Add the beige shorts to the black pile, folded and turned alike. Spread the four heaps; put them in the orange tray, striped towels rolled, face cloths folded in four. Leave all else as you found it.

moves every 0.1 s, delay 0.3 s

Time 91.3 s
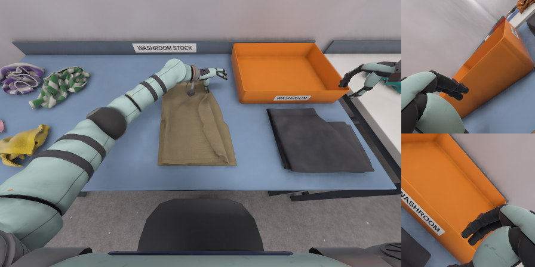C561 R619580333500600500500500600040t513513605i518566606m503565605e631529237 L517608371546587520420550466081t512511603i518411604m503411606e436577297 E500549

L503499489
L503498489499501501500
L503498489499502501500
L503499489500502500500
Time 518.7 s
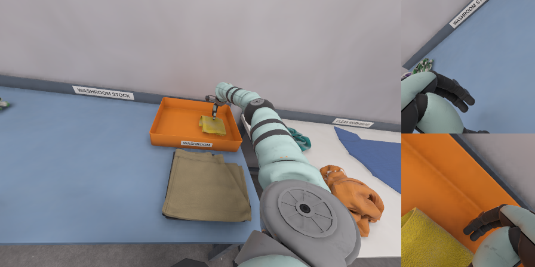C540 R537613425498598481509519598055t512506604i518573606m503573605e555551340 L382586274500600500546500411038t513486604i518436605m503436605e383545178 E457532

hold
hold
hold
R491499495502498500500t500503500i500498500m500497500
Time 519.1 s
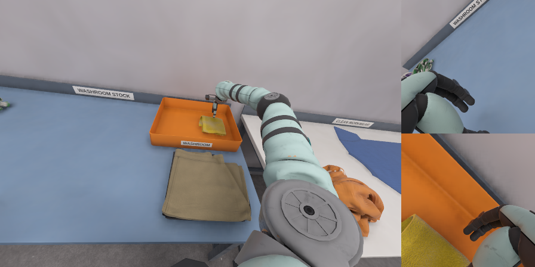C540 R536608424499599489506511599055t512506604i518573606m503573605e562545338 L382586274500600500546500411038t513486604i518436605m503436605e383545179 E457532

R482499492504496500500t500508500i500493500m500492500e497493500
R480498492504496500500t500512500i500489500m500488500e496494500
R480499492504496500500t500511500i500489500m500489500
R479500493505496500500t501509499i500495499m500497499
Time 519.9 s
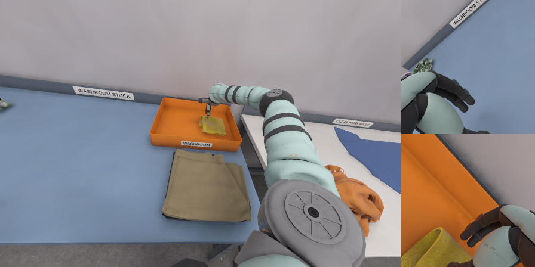C540 R525609421500600498498502600031t513518604i518561605m504561605e562542338 L382586274500600500546500411038t513486604i518436605m503436605e383545179 E457532

Rt500507499i500496499m500497499
R500498498500499500500t499493501i500507501m500504501
R499500493499495500500t499489500i500511500m500509500
R497502488497491500500t500483501i500516501m500515501
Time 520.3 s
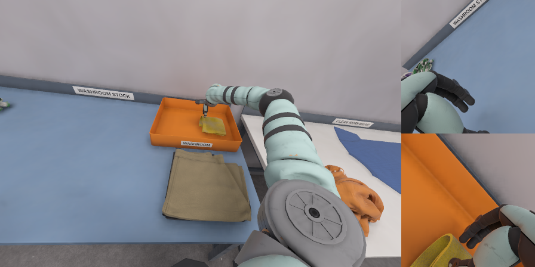C540 R522609420500600499496501600023t513522604i518556605m504559605e562542338 L382586274500600500546500411038t513486604i518436605m503436605e383545179 E457532

R497503486497490500500t500482500i500517500m500517500
R497503485497489499500
R497503485496489499500
R497503486496489499500
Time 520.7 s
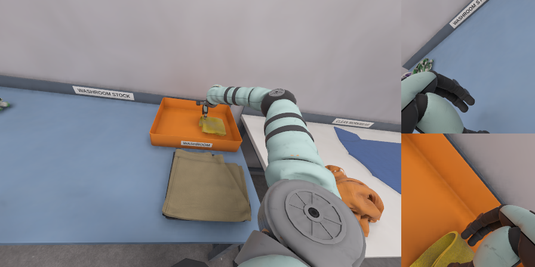C540 R521610418500600497489503599040t512514604i518566605m504566605e564542337 L382586274500600500546500411038t513486604i518436605m503436605e383545179 E457532

R496503486496489500500
R497502486496490500500t500499500
R499501491498494500500
R499499496499498500500
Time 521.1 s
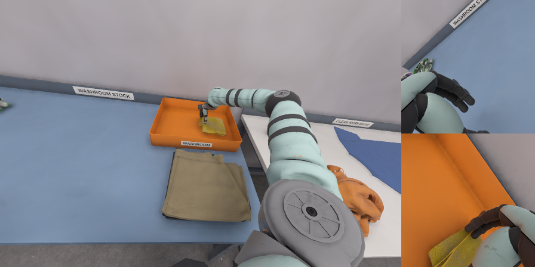C540 R519613412503600492472508596064t513501604i518578605m503578605e567542336 L382586274500600500546500411038t513486604i518436605m503436605e383545179 E457532

hold
R500498499
hold
hold
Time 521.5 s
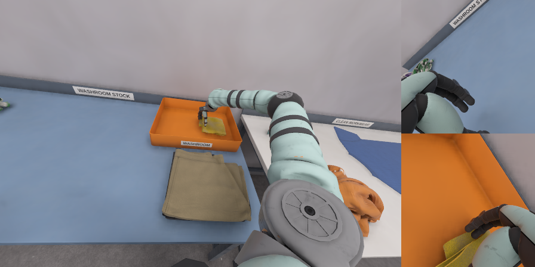C540 R519614408504599489463511592065t512500604i518578605m503578605e568542336 L382586274500600500546500411038t513486604i518436605m503436605e383545179 E457532

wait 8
R501498499
hold
R500498499
hold
hold
R500504498
R500509498
R501511498
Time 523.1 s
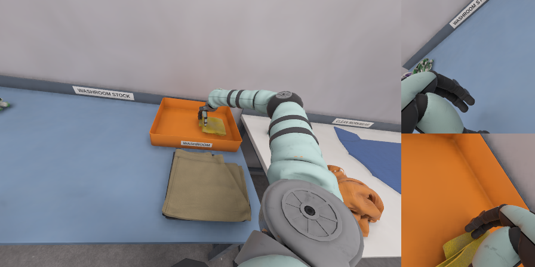C540 R519614408504599489463512592065t512500604i518578605m503578605e568542336 L382586274500600500546500411038t513486604i518436605m503436605e383545179 E457532

R501510498
R500507498
R500505498
R501504498
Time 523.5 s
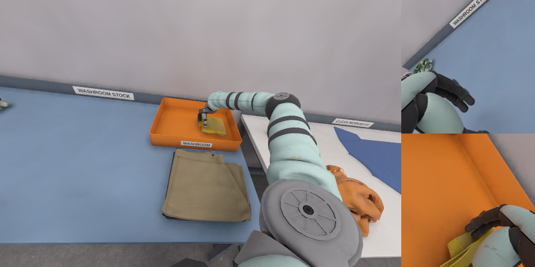C540 R519618408504599489463512592065t512500604i518578605m503578605e567544336 L382586274500600500546500411038t513486604i518436605m503436605e383545179 E457532

R501504499
R500504499
hold
hold
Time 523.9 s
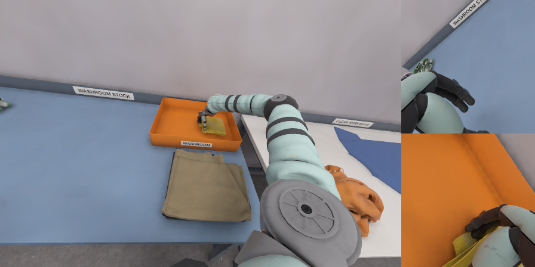C540 R519621408504599489463512592065t512500604i518578605m504578605e567545337 L382586274500600500546500411038t513486604i518436605m503436605e383545179 E457532

Ri500494500m500494501
Ri500482500m500486501
Ri501485501m500488502
Ri500487501m500488502
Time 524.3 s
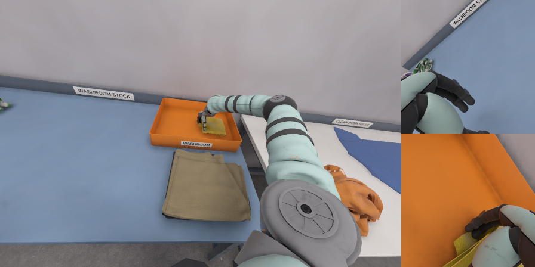C540 R518621409504599490463511592065t512500604i518578605m503578604e567546337 L382586274500600500546500411038t513486604i518436605m503436605e383546179 E457532

Ri500488500m500488501
Rm500487500
hold
hold
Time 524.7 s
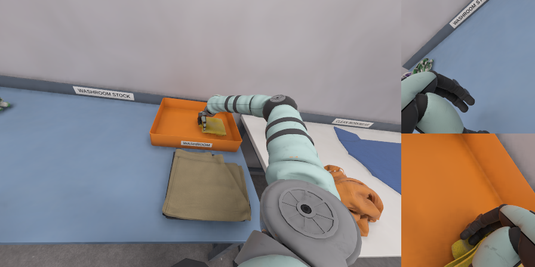C540 R518621409504599490463511592051t512500604i518561606m503564605e567546337 L382586274500600500546500411038t513486604i518436605m503436605e383546179 E457532

Ri500499500
hold
hold
R501497498
R500493498
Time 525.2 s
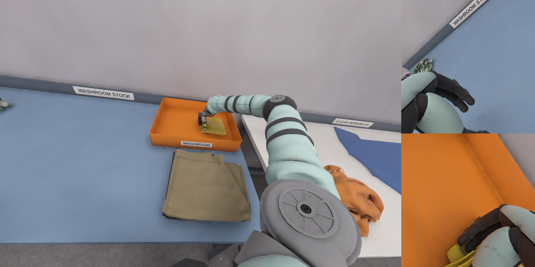C540 R519622408504599489463512592040t512500604i518553606m504552605e566546337 L382586274500600500546500411038t513486604i518436605m503436605e383545179 E457532

R499490499
R499489499
R500489499e497495500
R499489498
R495486495502503501500
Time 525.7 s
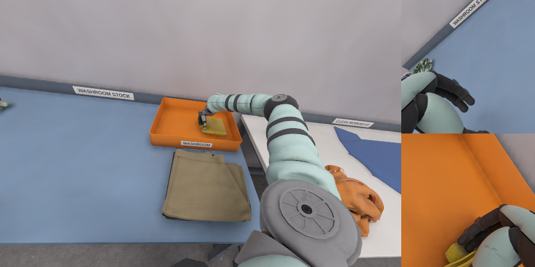C540 R518620408504599489463512592040t512500604i518553606m504553605e567545336 L382586274500600500546500411038t513486604i518436605m503436605e383545179 E457532

R493483493504506501500
R491481492505507501500
R491481492505507501500
R491481492505507502500
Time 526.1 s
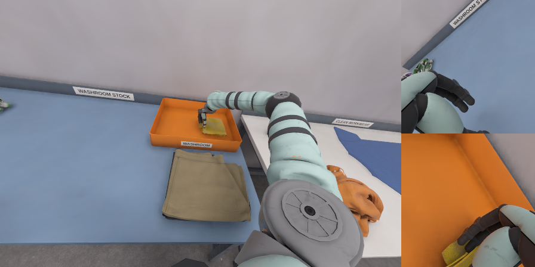C540 R517615408503599490465511593040t512500604i518553606m504553605e567542336 L382587274500600500546500411038t513486604i518436605m503436605e383546179 E457532

R491483493505507502500
R495489495
hold
hold
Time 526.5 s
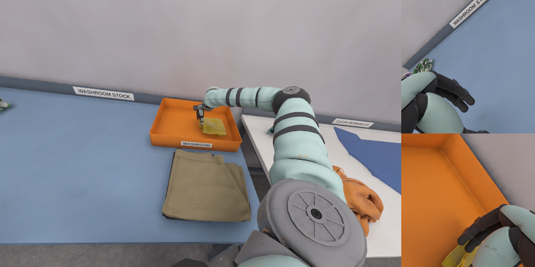C540 R513608405500600497475502597040t512500604i518553606m504553605e570537334 L382587274500600500546500411038t513486604i518436605m503436605e383546179 E457532

R501499499500500500500
hold
R498496497500499500500t500505500i500509500m500509500
R489484490500494500500t500510500
R480471482500489500500t500514500
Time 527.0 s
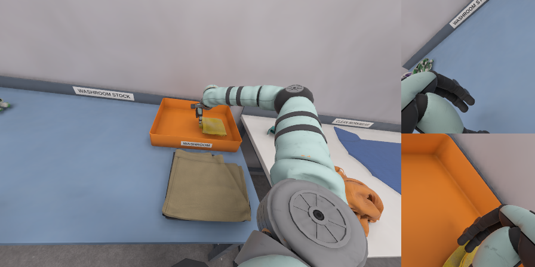C540 R512605404499600500478500598040t512500604i518553606m504553605e570536334 L382587274500600500546500411038t513486604i518436605m503436605e383546179 E457532

R477465478500487500500t500505501i500503500m500503500
R476466477500487500500t501507500i500496499m500498499
R474477474500488500500t500504500i500500499m500500499
R473489470499490500500t500506499i500498499m500499499
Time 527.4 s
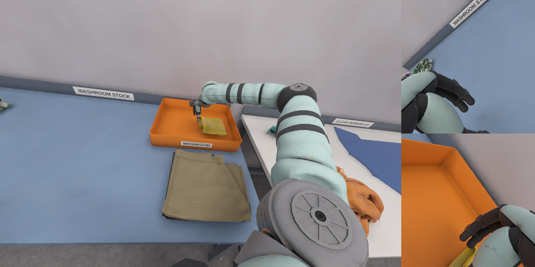C540 R507599400499600500470500595040t512508604i518561606m503561605e571534333 L382587274500600500546500411038t513486604i518436605m503436605e383545179 E457532

R472494469499491500500t501512498i499495499m500497500e490494502
R472495468500492500500t500502500i500501501m500501501
R472494468500492500500t500507499i500498500m500499500
R472494468499491500500t499497501i500505501m500502501
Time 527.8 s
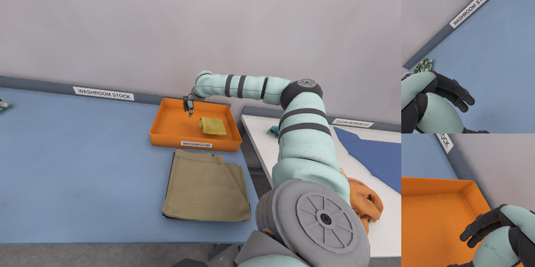C540 R495589389500600500453500588033t513514604i518560605m503561604e571532333 L382587274500600500546500411038t513486604i518436605m503436605e383546179 E457532

R472495468500491500500
R472495468500492500500
R471494468499491501500m500501500
R472495468499491501500e479494503
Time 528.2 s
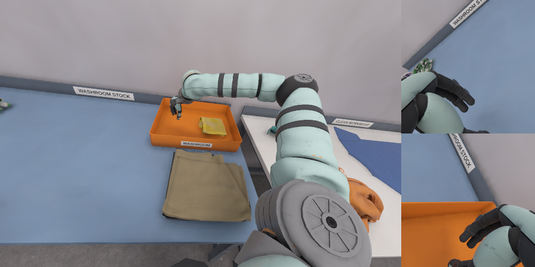C540 R483588375500600500442500582026t513521604i518558605m503560605e567529333 L382586274500600500546500411038t513486604i518436605m503436605e383545179 E457532

R473495468500491500500e477495503
R474494470500492500500e478497503
R484496482500495500500
hold
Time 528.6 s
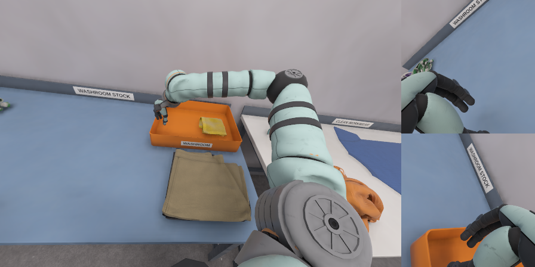C540 R470586361500600500432500573031t512518605i517561606m503561605e559527335 L382586274500600500546500411038t513486604i518436605m503436605e383545179 E457532

hold
hold
hold
hold
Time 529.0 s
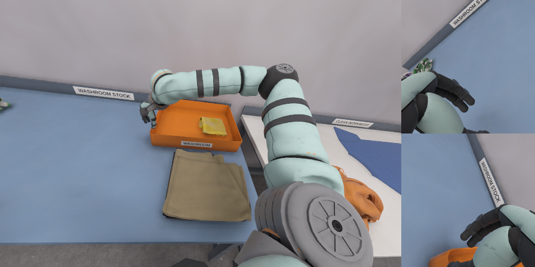C540 R463585353500600500426500567032t512518605i517561606m503561605e554526336 L382586274500600500546500411038t513486604i518436605m503436605e383545179 E457532

R501499499
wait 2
E502500
E518506
E547516
E581527
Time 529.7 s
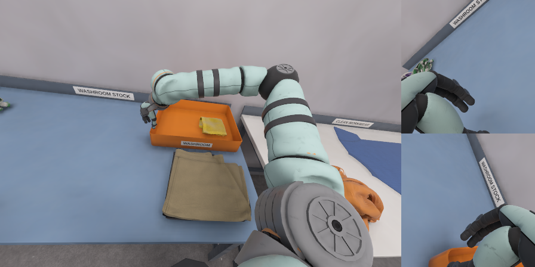C540 R463585353500600500426500568032t512518605i517561606m503561605e554526335 L382586274500600500546500411038t513486604i518436605m503436605e383545179 E457532

E608536
E619539
E613537
E590530
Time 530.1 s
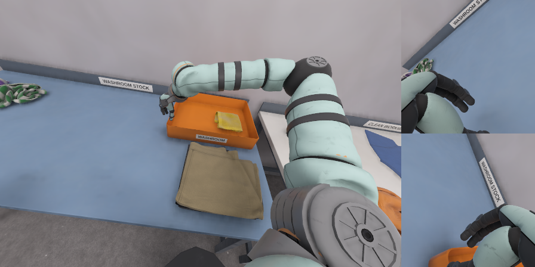C545 R484583358500600500439500579032t512518605i517561606m503561605e571525325 L391585293500600500531500405038t513486604i518436605m503436605e376544199 E467535

E555519
hold
hold
hold
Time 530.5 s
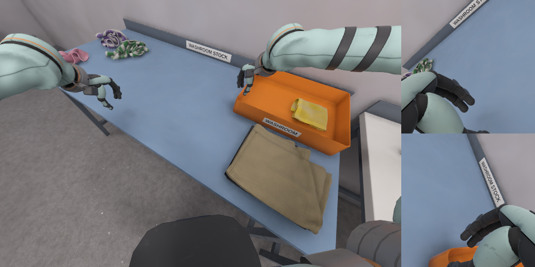C557 R546579352500600500482500598032t512518605i517561606m503561605e608521283 L434581338500600500483500401038t513486604i518436605m503436605e377540261 E495544

hold
hold
hold
hold
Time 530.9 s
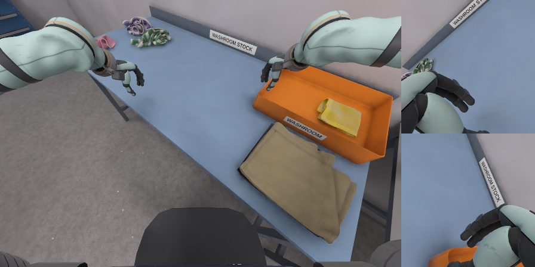C559 R557579348500600500491500600032t512518605i517561606m503561605e612520273 L444580343500600500475500403038t513486604i518436605m503436605e381539273 E500546

B500502500
B501505499
B503508497
B504512496
R499499500 B505516495
B506519494
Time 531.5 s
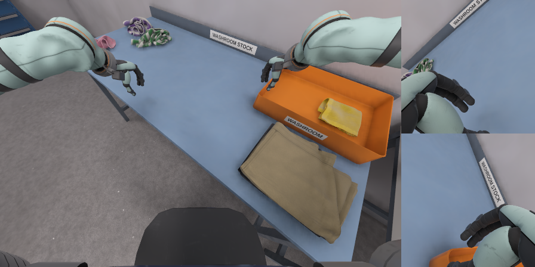C559 R557579348500600500491500600032t512518605i517561606m503561605e612520274 L444580343500600500475500403038t513486604i518436605m503436605e380539273 E500546

B507522493
B507526491
B508530490
B510533490
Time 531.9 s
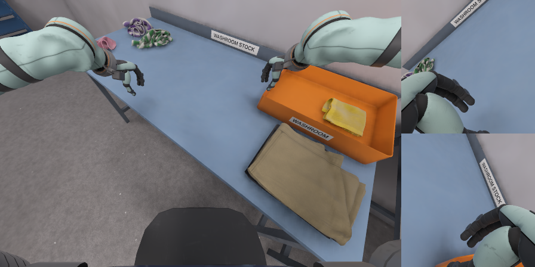C559 R557579348500600500491500600032t512517605i517561606m503561605e613520273 L444580343500600500475500403038t513486604i518436605m503436605e381539272 E500546

B511535489
B512538488
B513542487
B513544485
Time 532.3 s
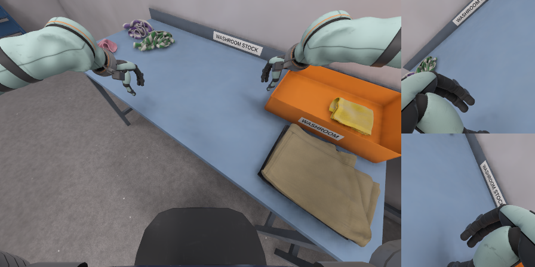C559 R557579348500600500491500600032t512518605i517561606m503561605e614520274 L444580344500600500475500403038t513486604i518436605m503436605e382539272 E500546

B514547485
B515550484
B516552483
B517554483
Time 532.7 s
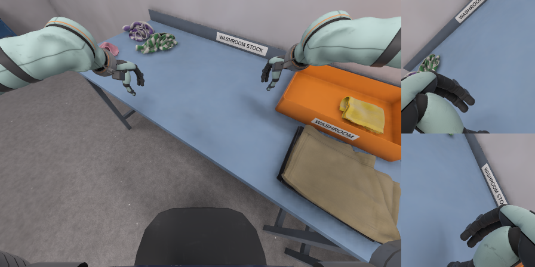C559 R557579348500600500491500600032t512518605i517561606m503561605e614520273 L444580343500600500475500403038t513486604i518436605m503436605e383539271 E500546

B518557482
B518559481
B518561480
B519563480
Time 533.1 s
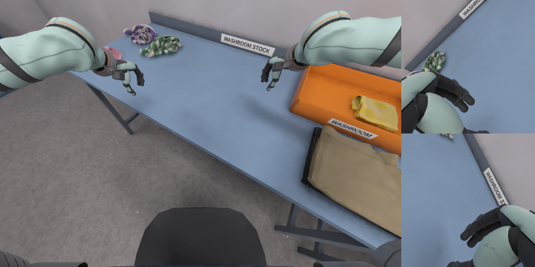C559 R557579348500600500491500600032t512518605i517561606m503561605e615520274 L444580344500600500475500403038t513486604i518436605m503436605e383539271 E500546

B520564480
B521565479
B521566478
B521568478
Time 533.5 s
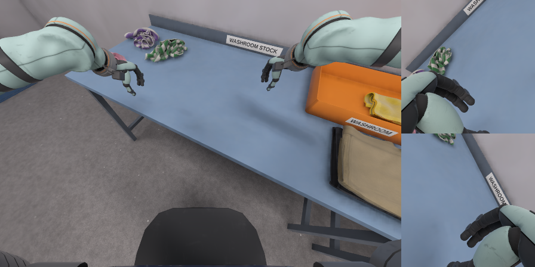C559 R557579348500600500491500600032t512517605i517561606m503561605e615520274 L444580344500600500475500403038t513486604i518436605m503436605e383539271 E500546

B522569478
B522570478
B522570478
B522570477
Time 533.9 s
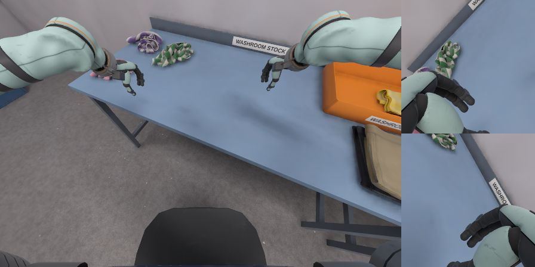C559 R557579348500600500491500600032t512518605i517561606m503561605e615520273 L444580343500600500475500403038t513486604i518436605m503436605e384539271 E500546

B522571477
B522571477
B522571477
B522571477
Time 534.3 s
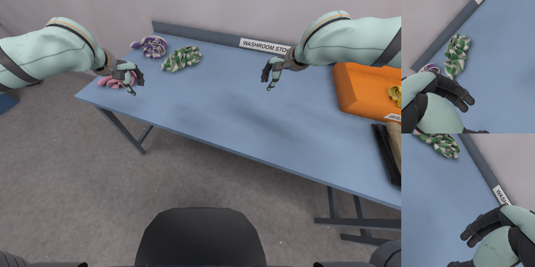C559 R557579348500600500491500600032t512517605i517561606m503561605e616520274 L444580343500600500475500403038t513486604i518436605m503436605e384539271 E500546

B522570478
B522570478
B522569478
B521568478
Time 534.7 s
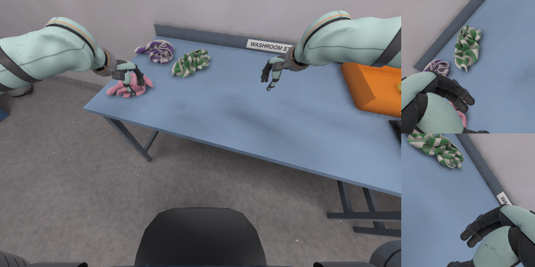C559 R557579348500600500491500600032t512517605i517561606m503561605e616520274 L444580344500600500475500403038t513486604i518436605m503436605e384539271 E500546

B520566479
B520565479
B520564479
B520563480
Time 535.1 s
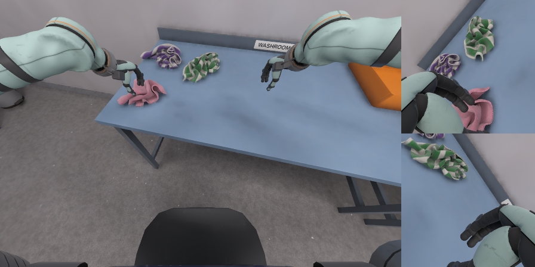C559 R557579348500600500491500600032t512518605i517561606m503561605e616520273 L444580343500600500475500403038t513486604i518436605m503436605e384539271 E500546

B519561481
B518558481
B517556482
B517554483
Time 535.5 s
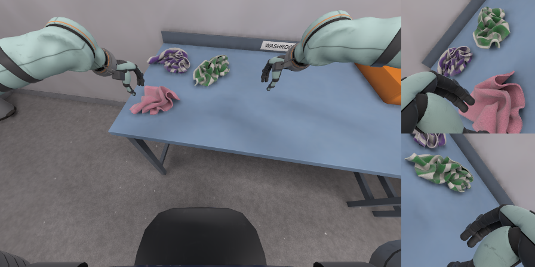C559 R557579348500600500491500600032t512518605i517561606m503561605e616520273 L444580343500600500475500403038t513486604i518436605m503436605e384539271 E500546

B516552483
B515550484
B514547485
B514544486
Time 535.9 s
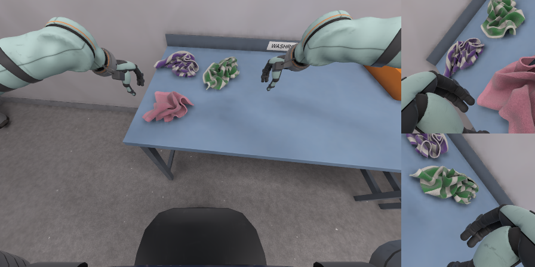C559 R557579348500600500491500600032t512518605i517561606m503561605e615520273 L444580343500600500475500403038t513486604i518436605m503436605e383539271 E500546

B513541487
B512538487
B510535488
B509532490
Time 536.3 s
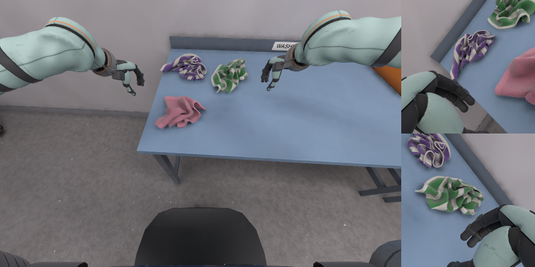C559 R557579348500600500491500600032t512517605i517561606m503561605e615520273 L444580343500600500475500403038t513486604i518436605m503436605e383539271 E500546

B509529491
B508526492
B507522493
B506519494
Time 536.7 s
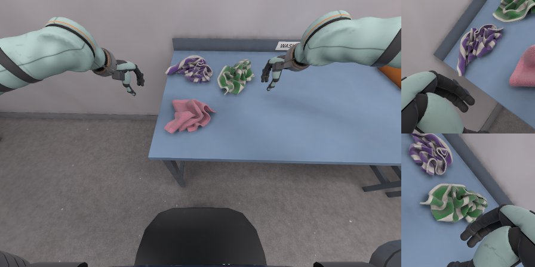C559 R557579348500600500491500600032t512518605i517561606m503561605e614520273 L444580343500600500475500403038t513486604i518436605m503436605e382539272 E500546

B504516495
B503512496
B503508497
B502505498
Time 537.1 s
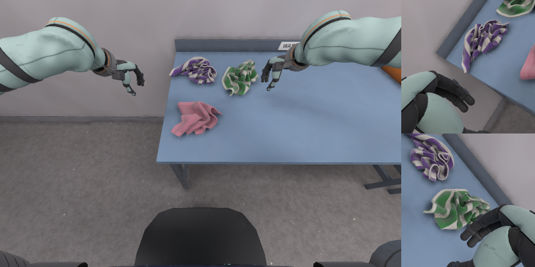C559 R557579348500600500491500600032t512517605i517561606m503561605e614520273 L444580343500600500475500403038t513486604i518436605m503436605e382539272 E500546

hold
hold
hold
hold
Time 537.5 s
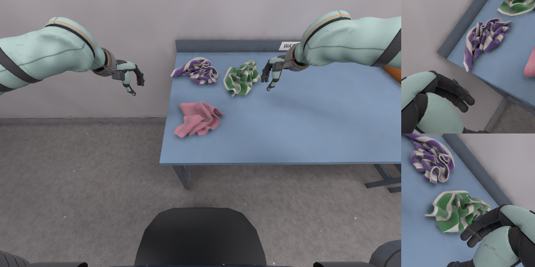C559 R557579348500600500491500600032t512517605i517561606m503561605e613520273 L444580343500600500475500403038t513486604i518436605m503436605e381539272 E500546

hold
R487505500500493500500t500501500i500498500m500499500 L518504489m500501500
R474511500500487500500m500498500 L537508479t500496500i500504500m500505500
R471514501500485500500 L543509476500499500500
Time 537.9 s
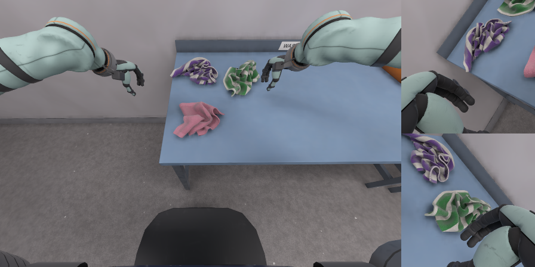C559 R557579348500600500491500600032t512518605i517561606m503561605e612520273 L444580343500600500475500403038t513486604i518436605m503436605e380539273 E500546

R471514501500484500500t500501500 L543510476t500496500m500505500
R471513500501484500500 L543510475t500496500i500503500
R471513500501485500500 L542510476499500500500i500501500m500501500
R472514500500487501500 L540512481t501486497i500508499m500504499
